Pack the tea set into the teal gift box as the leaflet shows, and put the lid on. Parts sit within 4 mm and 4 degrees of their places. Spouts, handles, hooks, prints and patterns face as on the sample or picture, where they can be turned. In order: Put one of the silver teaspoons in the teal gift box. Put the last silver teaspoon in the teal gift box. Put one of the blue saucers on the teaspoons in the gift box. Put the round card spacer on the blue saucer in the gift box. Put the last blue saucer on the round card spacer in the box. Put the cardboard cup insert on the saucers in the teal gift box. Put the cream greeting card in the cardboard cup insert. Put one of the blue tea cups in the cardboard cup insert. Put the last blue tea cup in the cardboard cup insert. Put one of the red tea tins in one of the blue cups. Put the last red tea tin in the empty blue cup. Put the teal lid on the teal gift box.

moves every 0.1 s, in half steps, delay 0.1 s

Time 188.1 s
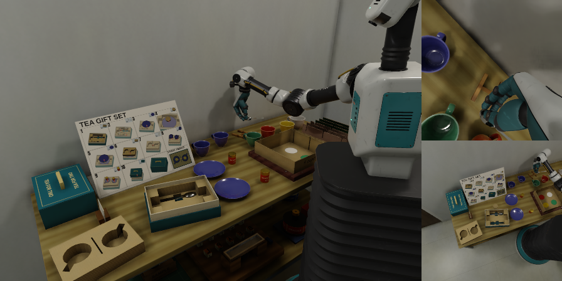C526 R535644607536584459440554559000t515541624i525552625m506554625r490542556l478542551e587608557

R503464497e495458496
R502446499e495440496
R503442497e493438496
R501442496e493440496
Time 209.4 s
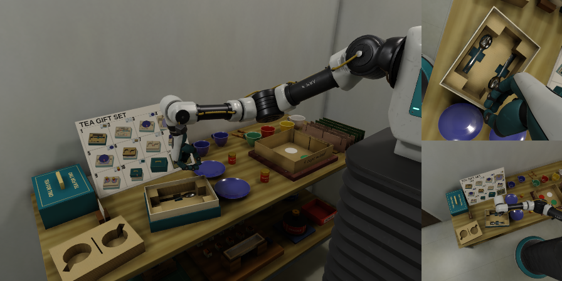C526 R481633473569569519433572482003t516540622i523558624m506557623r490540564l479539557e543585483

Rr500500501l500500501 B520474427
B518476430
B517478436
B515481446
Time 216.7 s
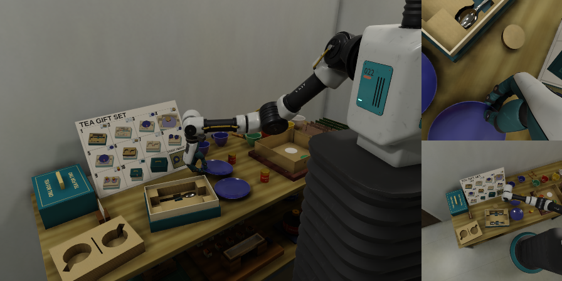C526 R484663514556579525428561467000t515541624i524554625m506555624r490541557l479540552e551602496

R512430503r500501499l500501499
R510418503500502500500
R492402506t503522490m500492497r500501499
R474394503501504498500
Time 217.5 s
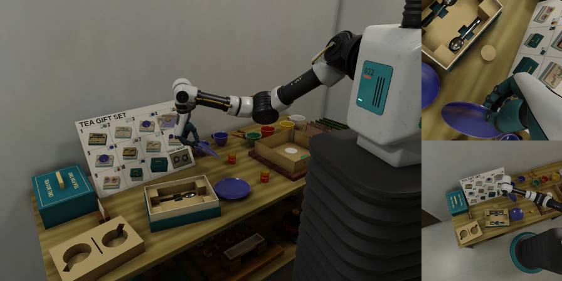C526 R475631511556579524427561470000t515540624i524552625m507553624r490542556l478542551e544593500

R443474402500506500500
R453486395
R467494391500504500500
R474496388500504500500
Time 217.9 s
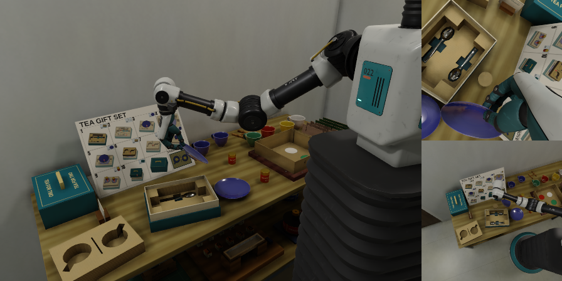C526 R463627491557579521426561472000t515540624i524552625m507553624r490542556l478542551e530591481

R481500386
R485502385502502501500
R487504394502504501500
R489506407500504500500
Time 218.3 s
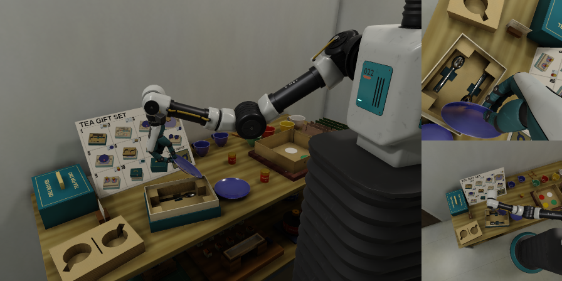C526 R459628468558579520425561474000t515540624i524552625m507553624r490542556l478542551e526590464

R493510425
R495516444500502500500
R498510470
Rt504524489i498492496r500501500
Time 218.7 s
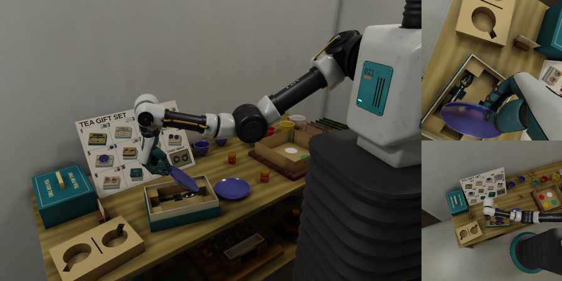C526 R457631454558579519425561476000t515540624i524552625m507553624r490542556l478542551e524588453

R502496499
hold
hold
R502516499500498500500
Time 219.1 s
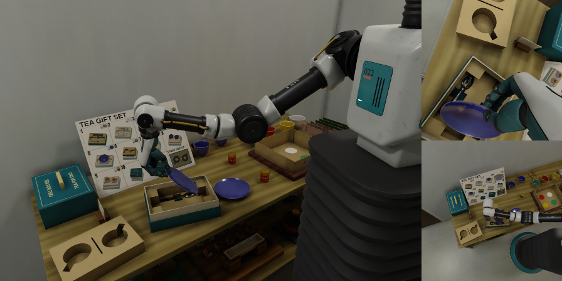C526 R457631454558579519425561476000t515540624i524553624m507553624r490543556l478542551e524588452

R501534498500496500500
R502548499501496498500
R502548499500496500500
R502544499
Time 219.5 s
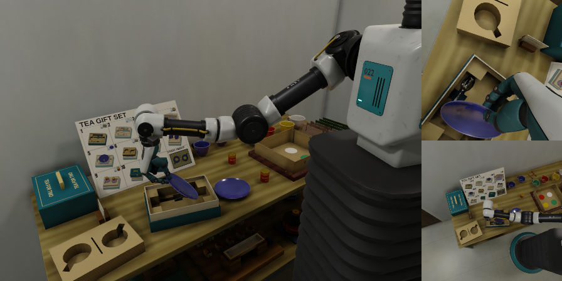C526 R456639454558579520426562474000t515540624i524553624m507553624r490543556l478542551e524588451

R501538496
R497536495498500506500
R493536494497500512500
R493534496492500521500
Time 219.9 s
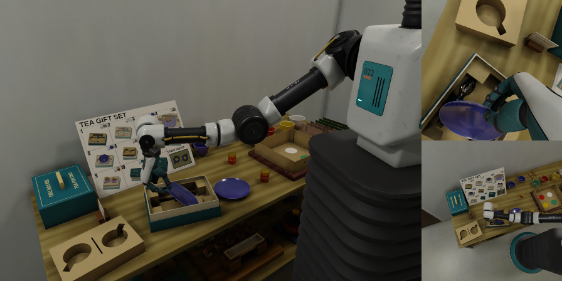C526 R455648454556580520424560473000t515541624i524553624m507553624r490543556l478542551e525589451

R495528496490500528500
R500522500488500534500
R504516501487500538500
R506510500487500538500
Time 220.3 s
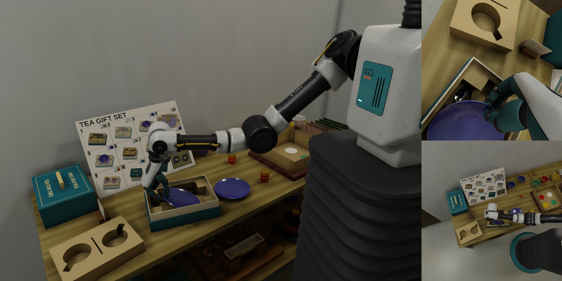C526 R453654453539591514414541469000t515542623i524554625m507555625r490543556l478542551e533598454

R507508496486500533500t503521491i497489496m498489494
R505502497491500523500
R502500499
hold
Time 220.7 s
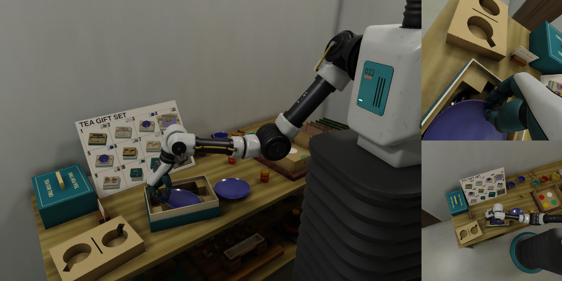C526 R454656453520598507408521467000t515543623i524557626m505556626r490543556l478542551e544608460

Rt504519491i497486494
hold
R502498499499500504500t502510497i499493498m500493497
R502502499498500508500t500501500i500501500m500500501
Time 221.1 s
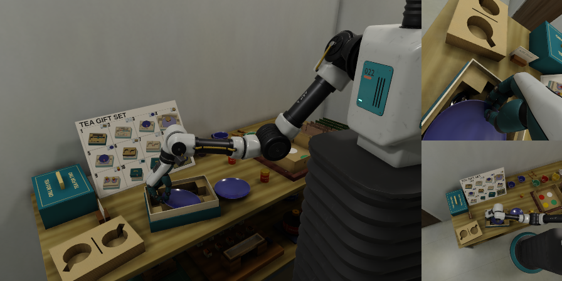C526 R453656453520598507408522467000t515542623i524556626m505556626r490543556l478542551e544608460

R502504499495500509500t500498500i500502500m500502500
R502502499495500509500t500496500i499503500m500504499
R502502499498500508500t500488500i500508499m500509498r500499502l500499501
R502500499498500508500t500481501i500513499m500513498r500500504l501498505
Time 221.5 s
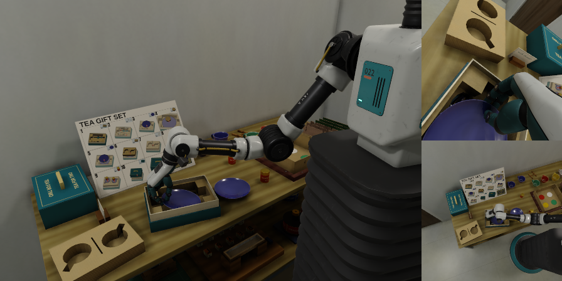C526 R453658452515599505407516467006t514540623i524561626m506561626r490543556l478542551e547610461

R501500498498500508500i500510499r500499504l500499504
R502500501498500506500t500493501i499503500m501503500l501498504
R501500498498500506500i499498500m501499500r500497504l500499504
Rt501501500m501498500r500498504l501499504
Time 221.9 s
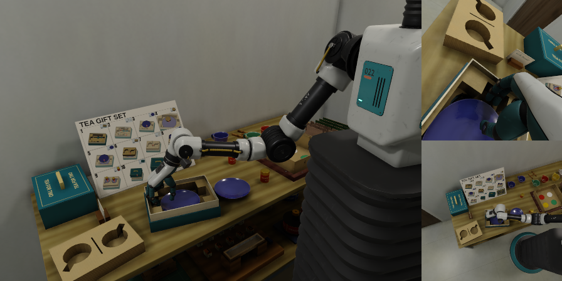C526 R453658453511599504406511466033t514523624i524571625m506571625r490542561l479539556e549611462

R502498499499500504500r500499504
R502498499m500499500
R502492499r500500502
R502480499
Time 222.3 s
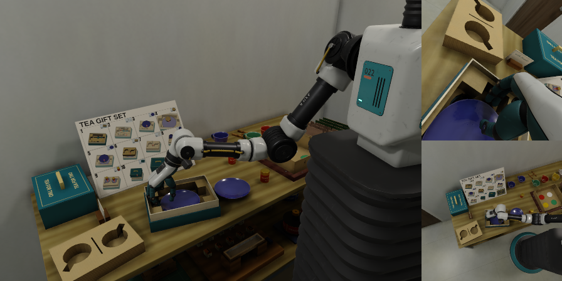C526 R453659452509600503406509466030t515524624i523570625m507570625r490540565l479539559e550612463

R502476499
hold
hold
R502496499
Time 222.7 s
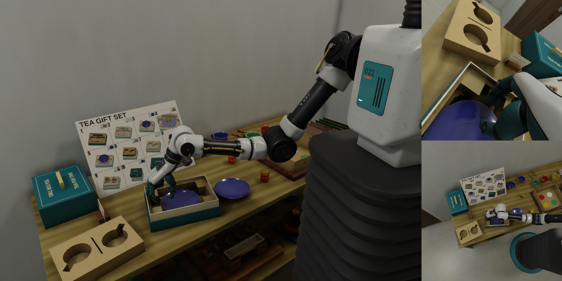C526 R453656452509600503406509466030t515524624i523570625m507569625r490540566l479539559e550611463

hold
R502490499t500493500i500506500m500507500
R502462501499498502500t500481500i500518500m500519500
R502432507499496502500i500517500
R502420530499494504500
R504424557499494504500
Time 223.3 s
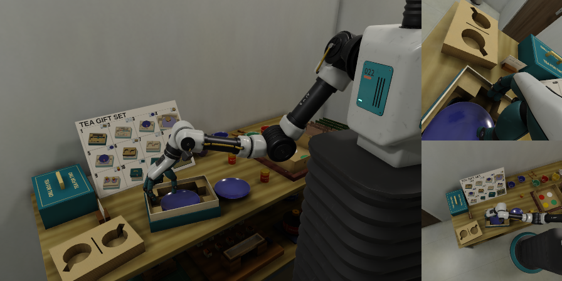C526 R453650453508600503407508465060t515509624i523585626m507585625r490540566l479539559e550611465

R505448583499492504500
R504470595499492504500
R505494599497492503500
R505514597497492503500
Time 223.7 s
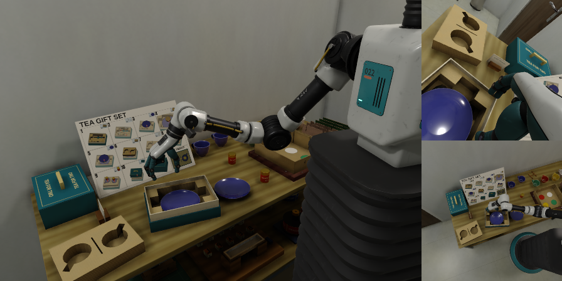C526 R453639468505600502408505460068t515505624i523588625m507588625r490540566l479539559e550608481

R505540585499492504500
R503560568498492506500
R504568543498492506500
R503568526499494504500
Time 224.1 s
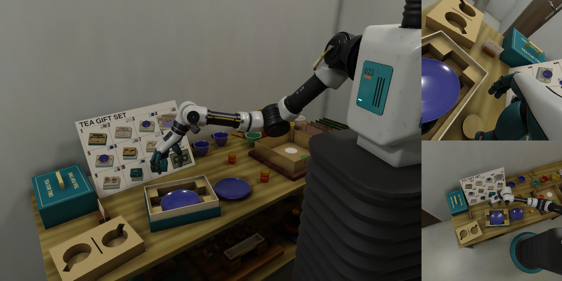C526 R453646486502600501411502455068t515505624i523588625m507588625r490540566l479539559e553603495

R502560509499494502500
R501546502499496502500
R502526501
hold
